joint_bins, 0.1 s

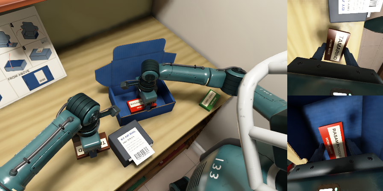R joints 64 18 -76 80 65 -90 -24, 496 -59 17, 0 1 -100, 99 -14 0, 69. L joints 77 56 -80 121 83 -93 -34, 382 210 118, 0 0 -100, -99 15 0, 57. Torso joints 379. Base. Camera 113 270 758, 45 -39 -80, -50 -85 13

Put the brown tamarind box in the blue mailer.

132 129 131 132 131 122 130 160 129 120 127 126 128 127 133 130 128 128 128 128
